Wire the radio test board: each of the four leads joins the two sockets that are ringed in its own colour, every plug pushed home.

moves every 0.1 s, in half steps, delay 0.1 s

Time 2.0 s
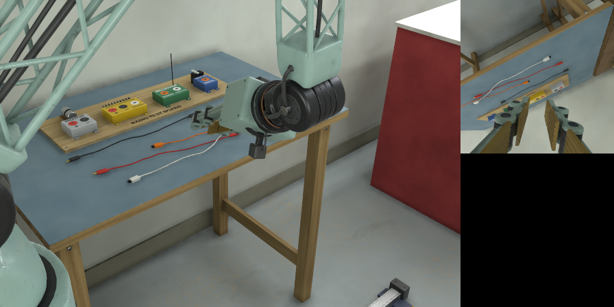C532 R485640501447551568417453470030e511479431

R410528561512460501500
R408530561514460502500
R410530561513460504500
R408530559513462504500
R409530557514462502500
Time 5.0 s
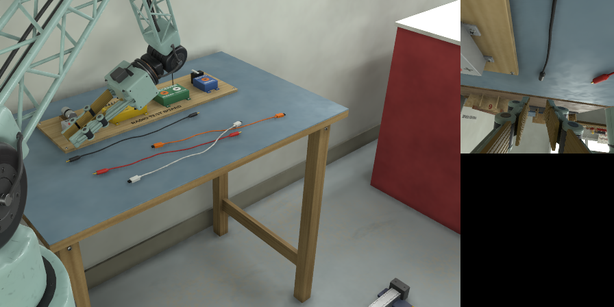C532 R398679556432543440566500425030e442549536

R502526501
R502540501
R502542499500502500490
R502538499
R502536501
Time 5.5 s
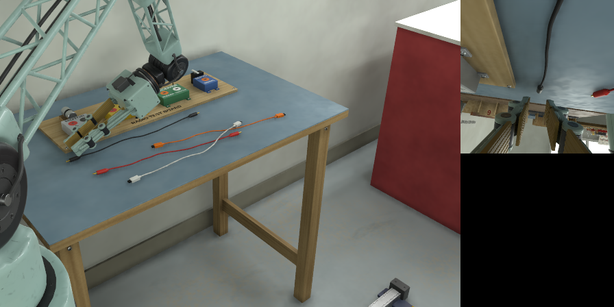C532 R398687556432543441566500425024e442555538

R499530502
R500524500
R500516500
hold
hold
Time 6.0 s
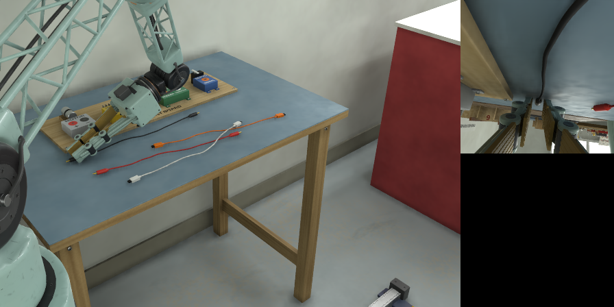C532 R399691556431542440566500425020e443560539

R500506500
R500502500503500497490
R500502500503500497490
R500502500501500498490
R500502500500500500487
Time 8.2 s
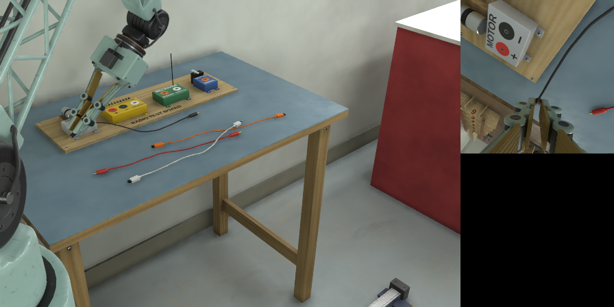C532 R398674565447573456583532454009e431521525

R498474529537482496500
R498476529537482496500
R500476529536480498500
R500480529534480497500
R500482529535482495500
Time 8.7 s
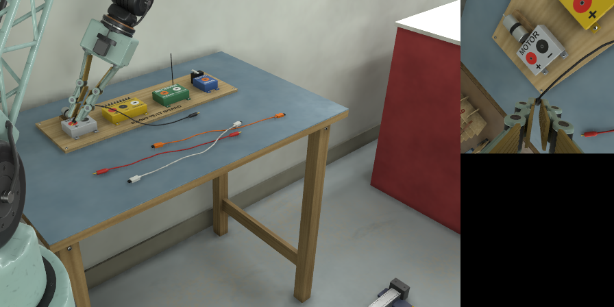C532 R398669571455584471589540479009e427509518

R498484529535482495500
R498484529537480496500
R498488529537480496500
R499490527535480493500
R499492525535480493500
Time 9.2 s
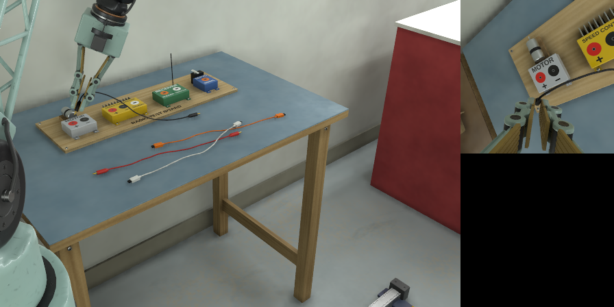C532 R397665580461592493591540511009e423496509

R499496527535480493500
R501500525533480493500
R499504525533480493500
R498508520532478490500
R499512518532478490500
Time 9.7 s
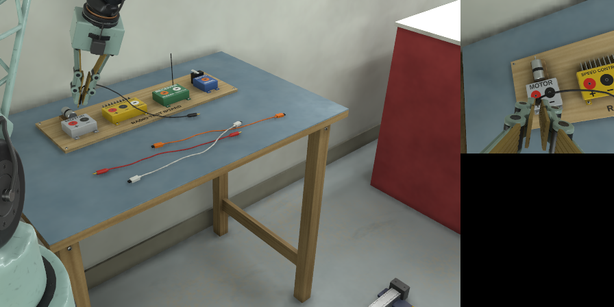C532 R397664586465593512589529536009e421491505

R499518516528478489500
R501520513526478489500
R497524510522480488500
R498526506520482487500
R499524502516484488500
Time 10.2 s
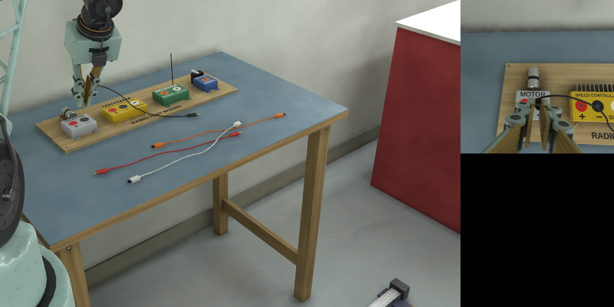C532 R397669590470591528581509558009e419491505

R502514501510490493500
hold
R500500500
hold
hold
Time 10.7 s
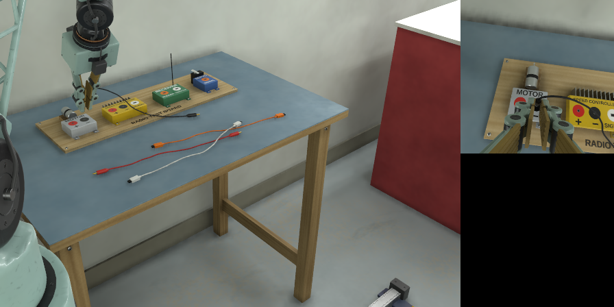C532 R397672590473590533577500564009e418492506

R502508501
R501522502
R501528502
R499522502
R501514498
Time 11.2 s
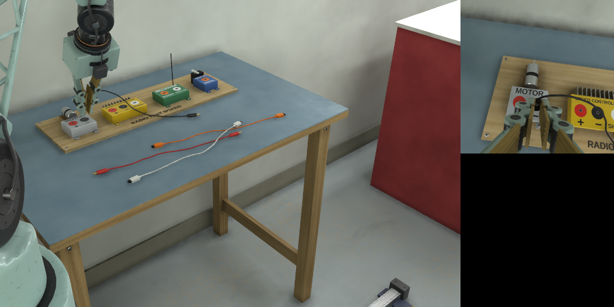C532 R397676590473590533577500564009e418495508

R500514500
R500518500
R500522500
R500528500
R500530500
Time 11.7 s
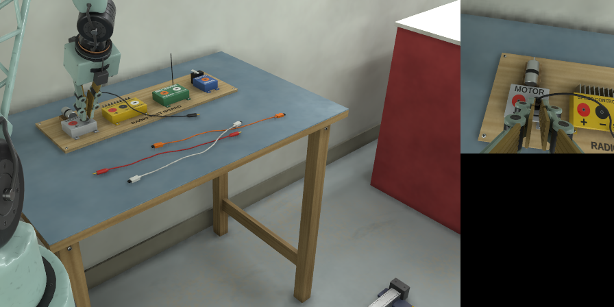C532 R397679590472590533577500564009e418497510

R500528500
hold
R500524500
hold
hold
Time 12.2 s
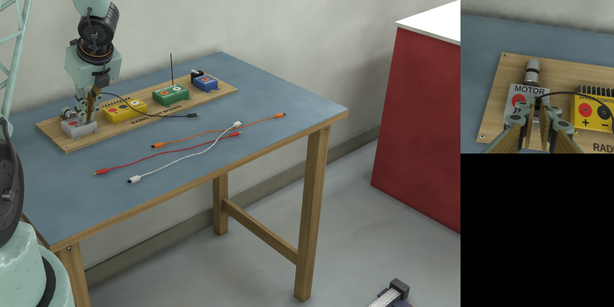C532 R397681590471589534577500564009e419498511

R500512500
R500504500495500496510
R500502500
R500502500
hold
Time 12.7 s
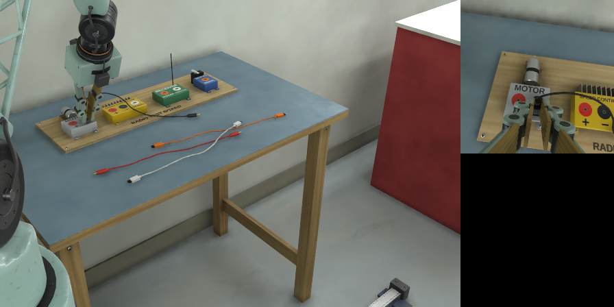C532 R397681590472590532576501564018e419498511

hold
hold
R504478499499496498500
R511460497497494495500
R521452498495490494500
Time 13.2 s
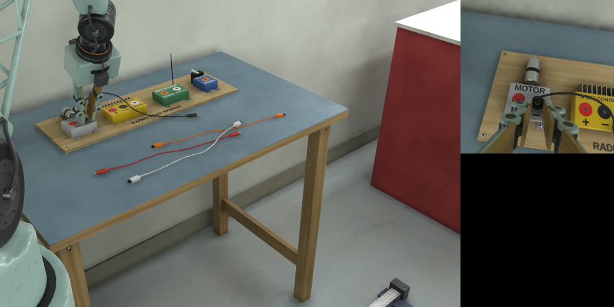C532 R397680590473591532576500565019e418497510

R527460501494488492500
R530464504494486492500
R534464506493484490500
R539470509494484486500
R542474512492482483510
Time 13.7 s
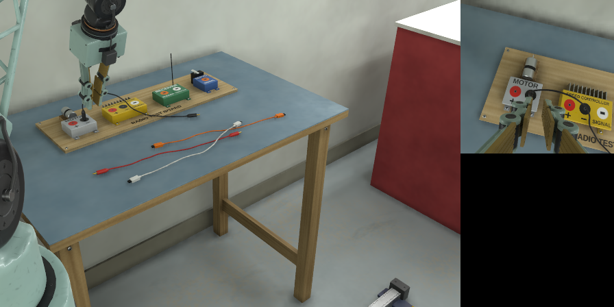C532 R404668590476594525568498573019e420491505

R548476514491482481500
R557480518492482477500
R564488523491480473500
R567492521490478468500
R570500524491478466500
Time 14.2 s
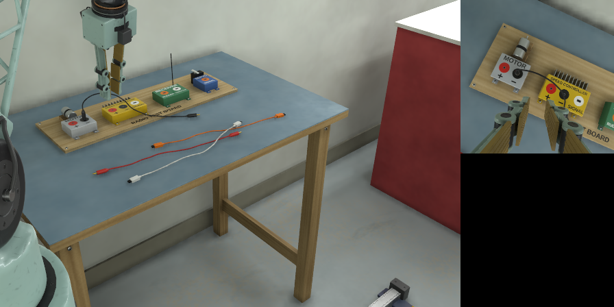C532 R417663594489598515554493584029e421491504

R568506526492480464500
R568508526494482463500
R565510527494480463500
R563516526494480463500
R561518526495482461500
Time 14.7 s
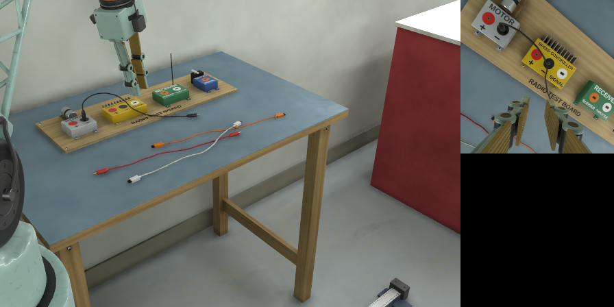C532 R435663601514599508535487593029e419497510

R557520525495482461500
R555520524495480461500
R554524524495480461500
R550526523495480461500
R546526520495480461500
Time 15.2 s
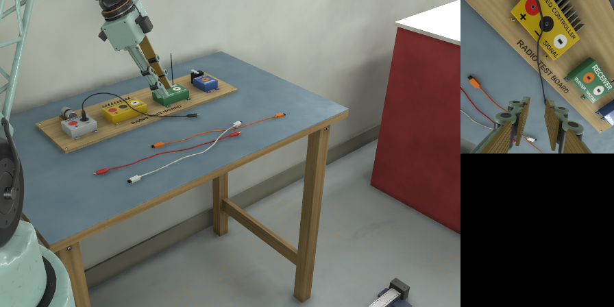C532 R452669608544589507512486598029e413510520

R543526518495480461500
R537528515495480461500
R533528514495480461500
R528530510495482461500
R523530509494480463500
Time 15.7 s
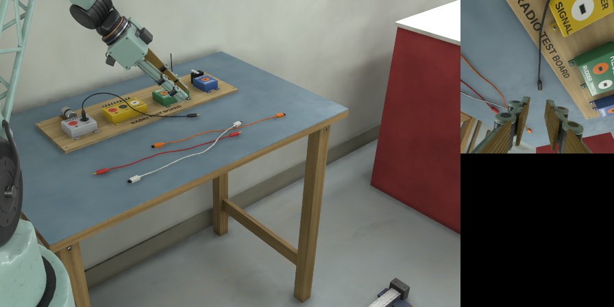C532 R463675613568572513491491599029e407524528

R515532506494480463500
R510530503494480463500
R504524501496484472500
hold
R499504496500498494500
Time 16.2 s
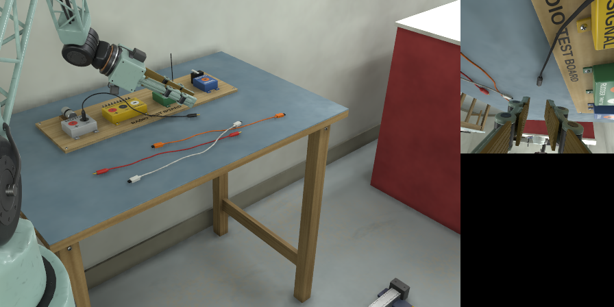C532 R467681615582554521476500597029e402536533

R499502498501500498500
hold
hold
hold
R499522498500502500491
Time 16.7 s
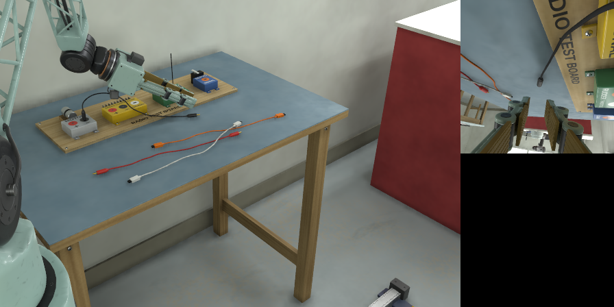C532 R466681615583551522475500597029e401537534

R498540499
R499548502
R500536500
R501524498
R500518500
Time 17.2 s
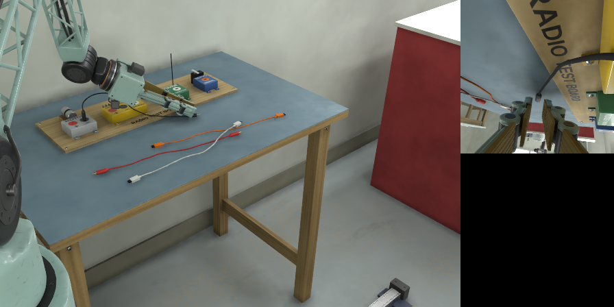C532 R466690615584551520476500597020e400545537

hold
hold
hold
R500502500499500502490
R500502500500500500490
R500502500500500500490
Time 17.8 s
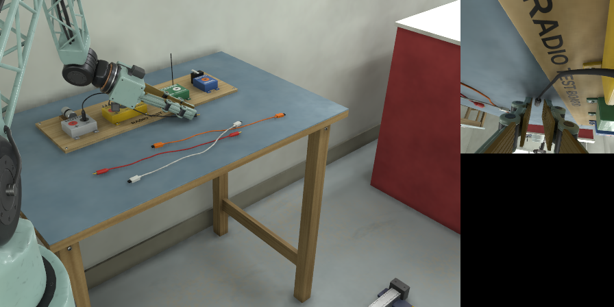C532 R466691615583551521476500597020e401546537

R500500500500500500488
hold
hold
hold
hold
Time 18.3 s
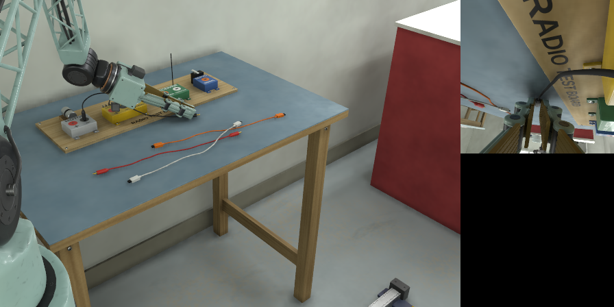C532 R466691615583551521476500597010e401546537

hold
hold
R496484499502504507500
R494464498503506511500
R488442499505510520500
R485434500505512524500
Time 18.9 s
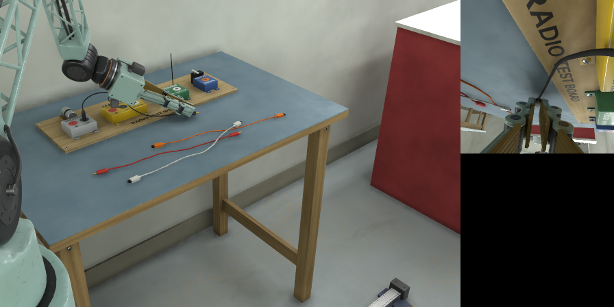C532 R466688614582554520477498597009e401542536

R479422500506516531500
R473412501507516533500
R466410501508516536500
R463412504510516536500
R461416505510518536500
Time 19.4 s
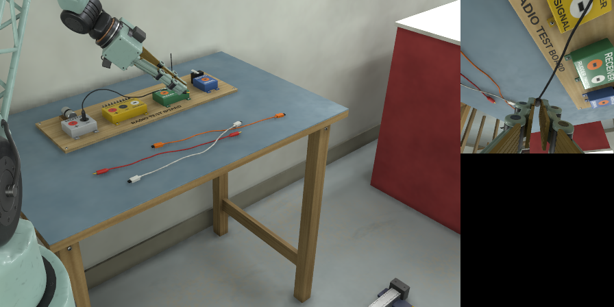C532 R460668614569571516491487599009e406518525

R459418505510516536500
R455426504510516536500
R455432506510516536500
R453438505510516538500
R453444505512514539500
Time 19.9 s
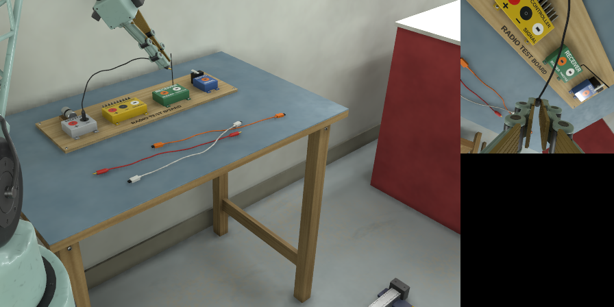C532 R448646615545588516513476596009e412496509

R453452505512514537500
R451460505512514537500
R451468503510514538500
R454476501510514538500
R456486502510514538500
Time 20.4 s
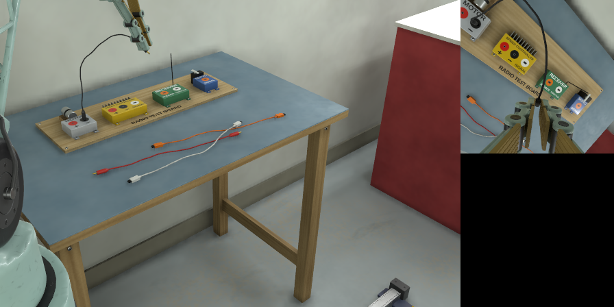C532 R436636616522595520531474591009e416488502

R456496502510514538500
R461508499510516538500
R463520498510516538500
R466536496510518538500
R473550494508518538500
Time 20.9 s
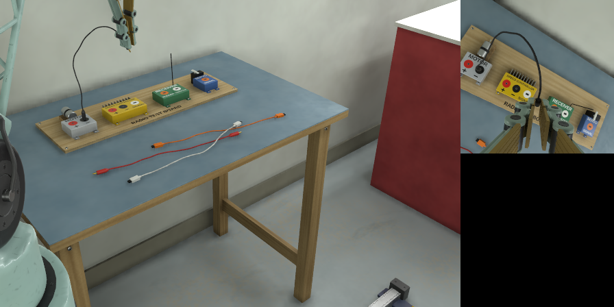C532 R426636616496596527551479583009e422484498

R479564492507518533500
R486574490506518531500
R491584487504518528500
R498592487505516526500
R503588488504514522500
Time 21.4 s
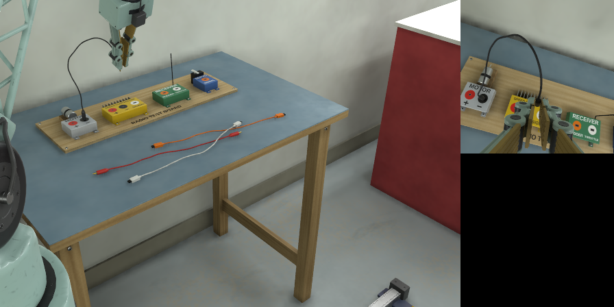C532 R420652613475591535568491572009e430490503

R506578487501512517500
R505562489501510511500
R505548491500508506500
R502532494499504504500
R501514498499502502500
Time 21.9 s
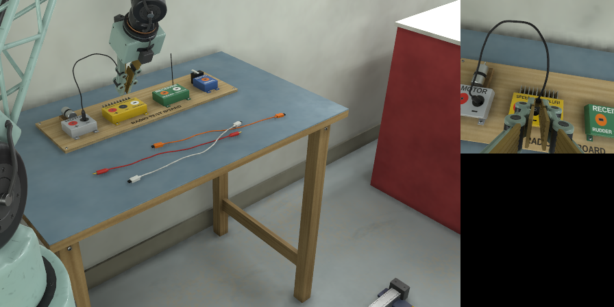C532 R422671610467586539577500564009e437502512

hold
hold
hold
hold
hold
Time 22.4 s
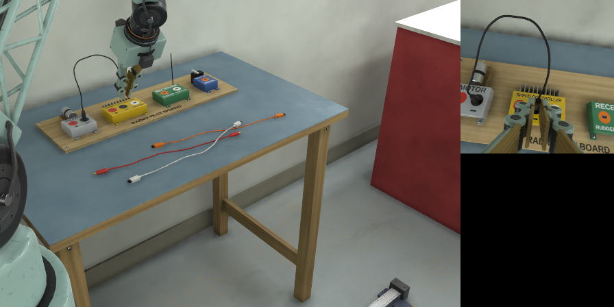C532 R422672610467586539577500564009e437502512

R500514500
R500526500
R499528502
R500520500
R500514500
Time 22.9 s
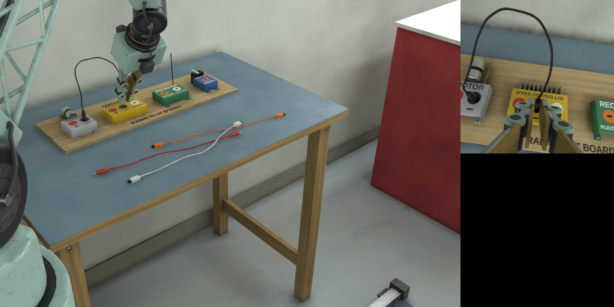C532 R422677610467586539577500564009e438505514

R500516500
R500518500
R500524500
R500528500
R500530500
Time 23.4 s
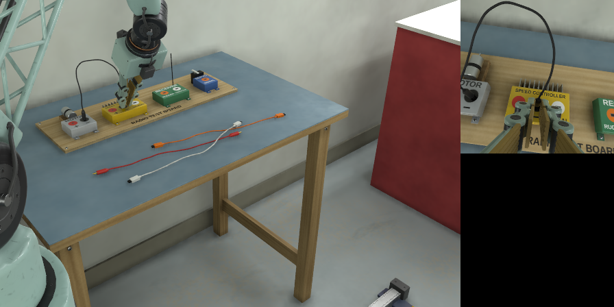C532 R422681610466585540577500564009e438508516

R500524500
R500524500
hold
hold
R500512500
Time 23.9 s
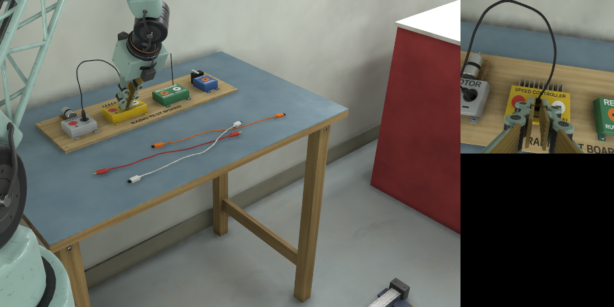C532 R422681610466585541577500564009e439508516

R500502500495500496510
hold
R500502500
hold
hold
